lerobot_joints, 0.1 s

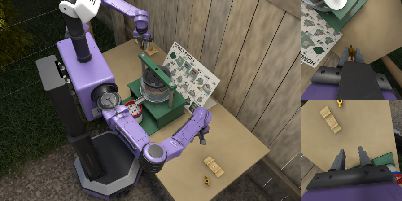R joints 95 85 69 110 -69 -89 -28, 427 -417 201, 0 1 -100, -98 18 0, 42. L joints 125 57 54 120 76 91 75, 435 223 311, 1 0 -100, -72 70 -1, 22. Torso joints 770. Base. Camera -50 -888 1394, 26 54 -80, 89 -45 -1
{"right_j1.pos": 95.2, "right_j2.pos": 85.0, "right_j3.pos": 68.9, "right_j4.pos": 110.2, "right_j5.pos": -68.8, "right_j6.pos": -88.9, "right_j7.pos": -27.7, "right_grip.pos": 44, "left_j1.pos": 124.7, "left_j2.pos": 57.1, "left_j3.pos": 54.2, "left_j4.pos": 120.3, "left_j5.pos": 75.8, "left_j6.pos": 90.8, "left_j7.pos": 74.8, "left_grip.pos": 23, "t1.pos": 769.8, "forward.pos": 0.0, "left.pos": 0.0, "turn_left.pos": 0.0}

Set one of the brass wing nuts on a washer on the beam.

{"right_j1.pos": 91.7, "right_j2.pos": 85.7, "right_j3.pos": 65.4, "right_j4.pos": 101.4, "right_j5.pos": -71.9, "right_j6.pos": -79.4, "right_j7.pos": -35.0, "right_grip.pos": 44, "left_j1.pos": 129.2, "left_j2.pos": 51.7, "left_j3.pos": 59.9, "left_j4.pos": 121.7, "left_j5.pos": 82.1, "left_j6.pos": 96.2, "left_j7.pos": 69.1, "left_grip.pos": 0, "t1.pos": 769.8, "forward.pos": 0.0, "left.pos": 0.0, "turn_left.pos": 0.0}
